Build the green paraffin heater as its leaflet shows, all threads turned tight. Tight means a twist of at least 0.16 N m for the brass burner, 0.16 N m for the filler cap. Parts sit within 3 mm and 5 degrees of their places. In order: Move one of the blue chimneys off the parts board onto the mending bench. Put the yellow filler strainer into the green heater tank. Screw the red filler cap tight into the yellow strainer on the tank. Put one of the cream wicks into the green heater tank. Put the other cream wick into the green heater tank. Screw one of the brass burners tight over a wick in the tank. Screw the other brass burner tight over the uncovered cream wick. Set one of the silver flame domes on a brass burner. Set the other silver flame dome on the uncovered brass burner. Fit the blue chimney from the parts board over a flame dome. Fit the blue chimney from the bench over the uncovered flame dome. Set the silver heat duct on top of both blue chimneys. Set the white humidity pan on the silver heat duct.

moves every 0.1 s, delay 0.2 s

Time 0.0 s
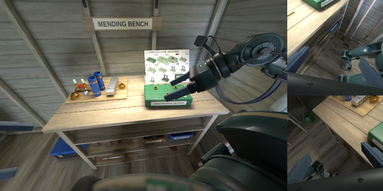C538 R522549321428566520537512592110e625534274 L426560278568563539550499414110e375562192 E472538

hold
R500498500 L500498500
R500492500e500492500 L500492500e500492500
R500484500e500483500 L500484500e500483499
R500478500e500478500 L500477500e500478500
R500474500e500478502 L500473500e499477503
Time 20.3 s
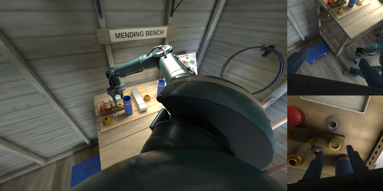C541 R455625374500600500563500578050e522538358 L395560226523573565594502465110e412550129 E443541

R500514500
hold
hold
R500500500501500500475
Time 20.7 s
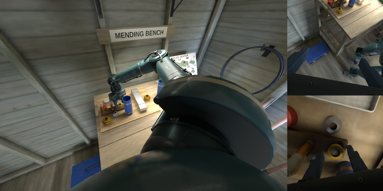C541 R455634374501600499563500578050e519542358 L395560226523573565594502465110e413550129 E443541

hold
hold
hold
hold
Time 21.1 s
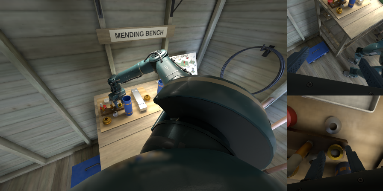C541 R455634374500600500563500578044e519542358 L395560226523573565594502465110e413550129 E443541

hold
R500500500499500500494
hold
hold
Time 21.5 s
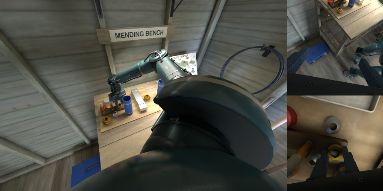C541 R455634374500600500563499578031e519542358 L395560226523573565594502465110e413550129 E443541

hold
hold
R500487500
R501474500
R504466503500501500500e513483500
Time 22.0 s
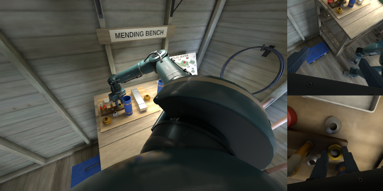C541 R455634374500600499563500578030e519542358 L395560226523573565594502465110e413550129 E443541

R510466506500503500500
R522469513500507500500
R533474519500511500500
R541479522500513500500
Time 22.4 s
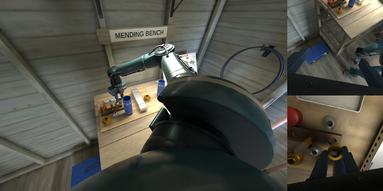C541 R458620376500600500565500576030e525536358 L395560226523573565594502465110e413550129 E443541

R545482522500514499500
R547486521500515499500
R548488519500515500500
R549489517500516500500
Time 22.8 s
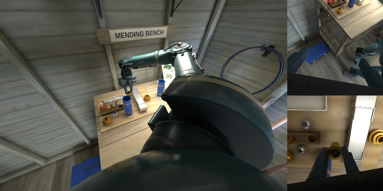C541 R475611385501600500579499562030e540535357 L395560226523573565594502465110e412550129 E443541

R550490515499516500500
R551491513499516500500
R551492512500516499500
R551492509500516499500
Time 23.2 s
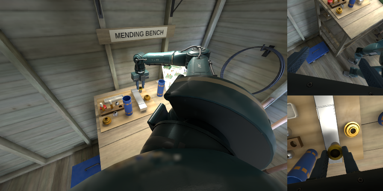C541 R497606393500600500591500542030e557537353 L395560226523573565594502465110e413550129 E443541

R552493508500517500500
R552494506500517500500e528515479
R552494504500516499500
R552495502500516499500
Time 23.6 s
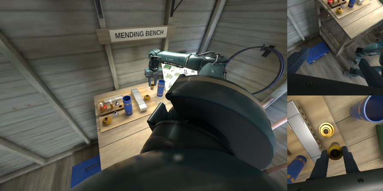C541 R516603397500600500598500522030e571542345 L395560226523573565594502465110e413550129 E443541

R552496500500516499500
R552496498500516500500e520513478
R552496496500517500500e518513478
R552497494500517500500e517510478
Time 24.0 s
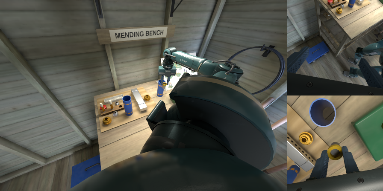C541 R541600398501600500600499494030e581547336 L395560226523573565594502465110e413550129 E443541

R552497492500516500500e516507478
R551498490500515499500e514507479
R551499489499516499500e513505478
R551501487499516500500e512505478
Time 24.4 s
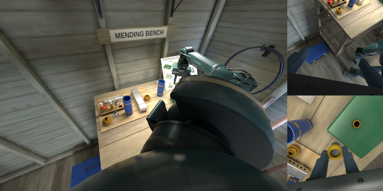C541 R564598395501600501595500470030e589552326 L395560226523573565594502465110e413550129 E443541

R550502484500515500500e512505478
R548504482500514499500e511505477
R545506482500514499500e509505479
R534509485500511500500
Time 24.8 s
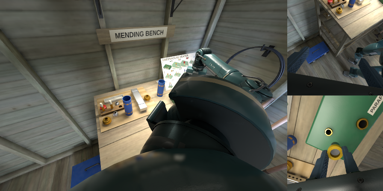C541 R583598390501600500587499451030e594555317 L395560226523573565594502465110e413550129 E443541

R521511490500507500500
R510508495
hold
hold
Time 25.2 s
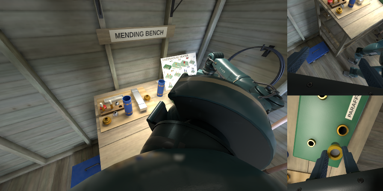C541 R598602384501600500578499437030e597556310 L395560226523573565594502465110e412550129 E443541

R499500500
R501501500
R509503500
R518507501
R519516501
R515523500
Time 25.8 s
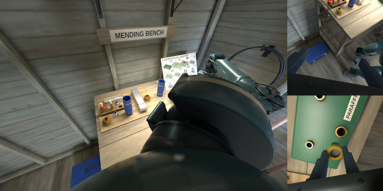C541 R600603384501600500578499438030e598556309 L395560226523573565594502465110e413550129 E443541

R509522500
R504517500e497510500
R501513500e498508500
R500512500
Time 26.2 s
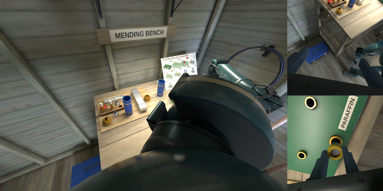C541 R607611384501600500578499438030e597558309 L395560226523573565594502465110e412550129 E443541

R500513500
R499515500
R500517500
R500516500
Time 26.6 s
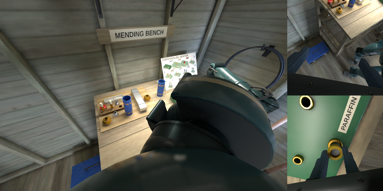C541 R607616384501600500578499438030e596560310 L395559226523573565594502465110e412550129 E443541

R500510500
hold
hold
hold
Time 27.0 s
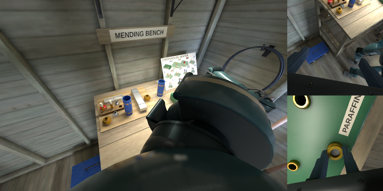C541 R607622384501600500578499438031e596562310 L395559226523573565594502465110e412550129 E443541

R500501500
hold
hold
hold
R500500500
hold
hold
hold
R500500500500500500515
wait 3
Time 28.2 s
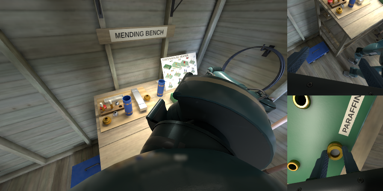C541 R607622384501600500578499438032e596562310 L395559226523573565594502465110e412550129 E443541

hold
hold
R495491502500497500500
R488482505500493500500
R474478510500484500500
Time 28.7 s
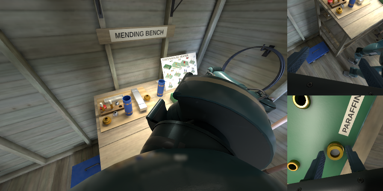C541 R607622384501600500578499438045e596562310 L395559226523573565594502465110e412550129 E443541

R462479513500475500503e497493511
R454483515500470500500e495495514
R451487515500468500500e493496516
R449490513500467500500
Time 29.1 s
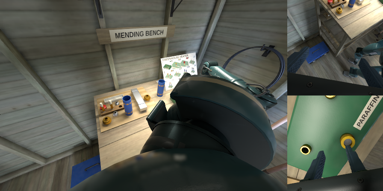C541 R599615387501600500588499452045e595558312 L395559226523573565594502465110e412550129 E443541

R448491512500467500500
R449493510500467501500
R449494509500466501503e488494521
R449495507500467500500e487495520
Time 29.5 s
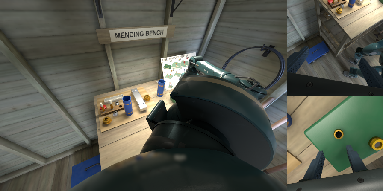C541 R575609393502600500600498503048e592555320 L395559226523573565594502465110e412550129 E443541

R449496506500467500504e485493522
R448497505500466501500e484492522
R449497505500467501506
R450497503500467500500
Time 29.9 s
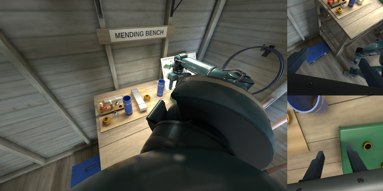C541 R556608396502600500589498545048e587552329 L395560226523573565594502465110e412550129 E443541

R449498501500467500500
R449498500500467501500
R449499500500467501500
R450499499500467501500
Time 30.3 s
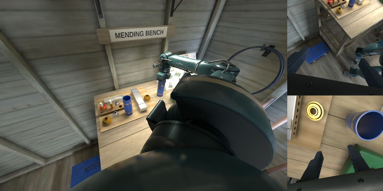C541 R534607397502600500556499583054e578547339 L395559226523573565594502465110e412550129 E443541

R450500498500467500503
R450500497500467500500
R450500495500467501500
R450501494500467501500e464486514
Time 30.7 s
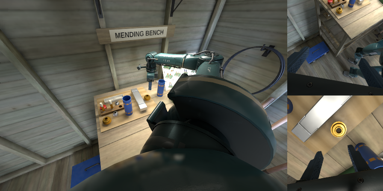C541 R512607396501600500510500599055e566540348 L395559226523573565594502465110e412550129 E443541

R450501493501467500500
R449501493501466500500
R450503491500466500504
R450504490500467501500
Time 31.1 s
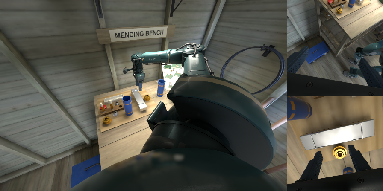C541 R491607394501600500462501593057e550535355 L395559226523573565594502465110e412550129 E443541

R449504488500467501500
R450505487500467500500
R450506486500466500500e455498499
R451507485500467500500
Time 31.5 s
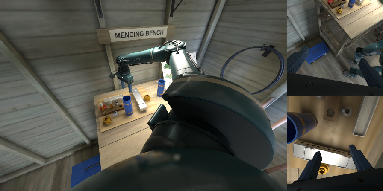C541 R466609389501600500419501558061e532533358 L395559226523573565594502465110e412550129 E443541

R450509484500467500503
R451511482500467500500
R453514481500468501503
R457519481500470501500
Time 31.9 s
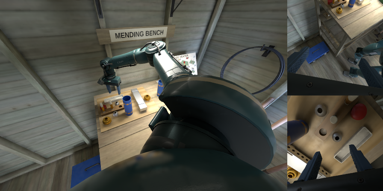C541 R445613382501600500401501513063e512534357 L395560226523573565594502465110e412550129 E443541

R461523482500473500500
R473524487501481500500
R485522493501490501500
R495513498
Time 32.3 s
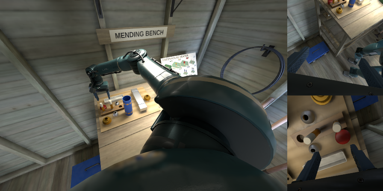C541 R427621374501600499405501469066e493541351 L395560226523573565594502465110e412550129 E443541

R499505499500499500500
hold
R500500500
R500501500
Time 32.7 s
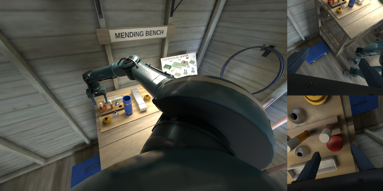C541 R423627371501600500408501460066e489545348 L395560226523573565594502465110e412550129 E443541

R500509500
R500518500
R500525500
R500528500
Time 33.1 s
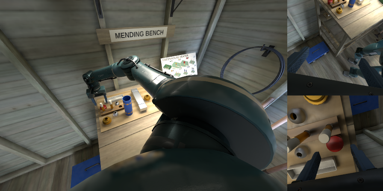C541 R423628372501600500408501460066e488546348 L395560226523573565594502465110e412550129 E443541

R500525500
R500519500
R500510501
hold
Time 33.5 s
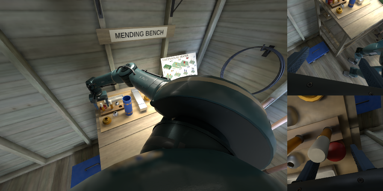C541 R423639371501600500408501460066e486553345 L395560226523573565594502465110e413550129 E443541

R500500500
R500500500500500500470
hold
hold
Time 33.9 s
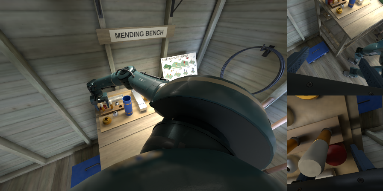C541 R423642371501600500408501460066e485555344 L395560226523573565594502465110e413550129 E443541

hold
hold
hold
hold
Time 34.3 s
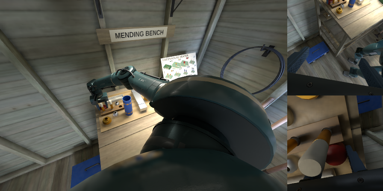C541 R423642372501600500408501460046e485555344 L395560226523573565594502465110e413550129 E443541

hold
R500486500
R500471500
R500456500
R501450499e512466510
R502448500
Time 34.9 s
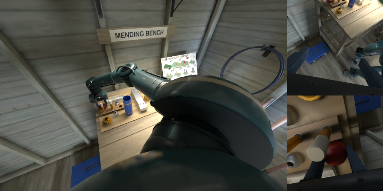C541 R423636372501600500408501460046e487551346 L395560226523573565594502465110e413550129 E443541

R506453502499501500500
R520462506499503500500
R535472510500505500500
R546482512500506500500
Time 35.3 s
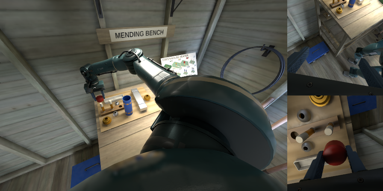C541 R424615372501600500408501461046e492537350 L395559226523573565594502465110e412550129 E443541

R552487513500507500500
R554492513500507499500
R555494512499507499500
R555495511499507500500
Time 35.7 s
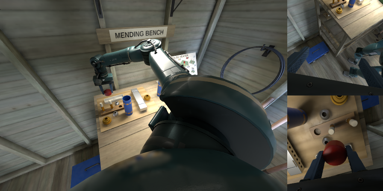C541 R441605377500600500405500469046e512531357 L395559226523573565594502465110e412550129 E443541

R555496509500507500500
R556498509500507499500
R555499508500507499500
R555499508500507500500
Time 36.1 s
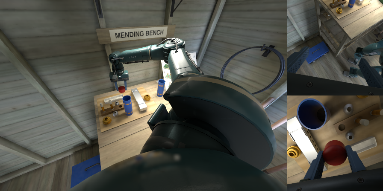C541 R465603382500600500402500479046e535531358 L395559226523573565594502465110e412550129 E443541

R555499507500507500500
R555500506499507499500
R556501506500508499500
R555501505500508500500
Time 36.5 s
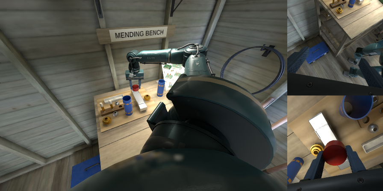C541 R488602386500600500401500489046e556536353 L395559226523573565594502465110e412550129 E443541

R555501504500507500500e535521475
R556502503500507500500e533520474
R556503503500507500500e529520473
R556503502500507499500e525516474
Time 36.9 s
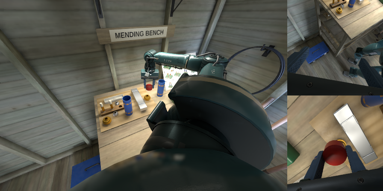C541 R509602388500600500400500499046e573544344 L395559226523573565594502465110e412550129 E443541

R555503502500507499500e522515474
R556503501500507499500e520512474
R555503500500507500500e518511474
R556504499500508500500e516507476
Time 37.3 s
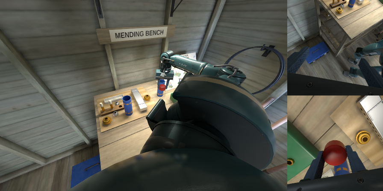C541 R537603390501600500401501511046e585551332 L395559226523573565594502465110e412550129 E443541

R556505498500508499500e514506477
R555505498500507499500e511505480
R555506497500507499500e510504481
R556507496500507500500e509502483
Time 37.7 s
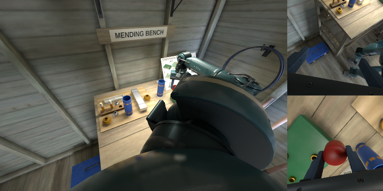C541 R558604390501600500402501521046e592555321 L395559226523573565594502465110e412550129 E443541

R556508495500507500500e507502485
R554510494500507500500e506500487
R550512494500506499500e504501490
R539514495500505499500e502503494
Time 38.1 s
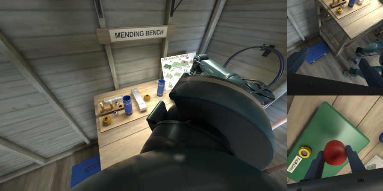C541 R584607388501600500405501532046e595556314 L395559226523573565594502465110e412550129 E443541

R525514496
R512509498500502499500
R504503499
hold
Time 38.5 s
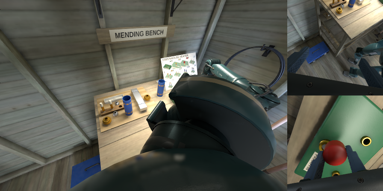C541 R601612386501600500408501539046e596557311 L395559226523573565594502465110e412550129 E443541

hold
R507503498
R514507495
R513512495
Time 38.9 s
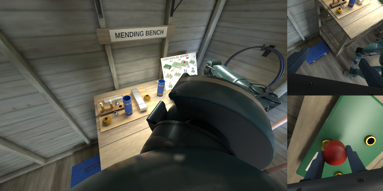C541 R603613386502600500408502539046e597557311 L395559226523573565594502465110e412550129 E443541

R507515497
R502514500
R500511500e498507500
hold
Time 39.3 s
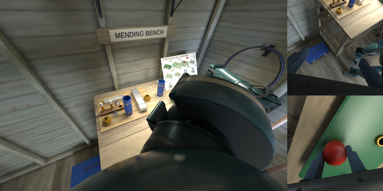C541 R607618384502600500408502539046e597558310 L395559226523573565594502465110e412550129 E443541

R500502500
hold
hold
hold
R500502500
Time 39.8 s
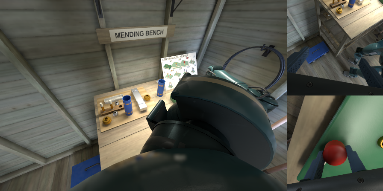C541 R607620384502600500408502539046e596560310 L395559226523573565594502465110e412550129 E443541

R500505500
R500506500
R500506500
R500506500
R500500500
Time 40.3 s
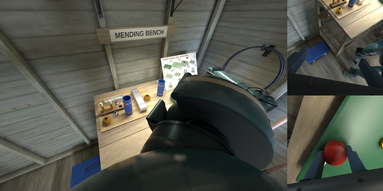C541 R607622384502600500408502539046e596560310 L395559226523573565594502465110e412550129 E443541

hold
hold
hold
hold
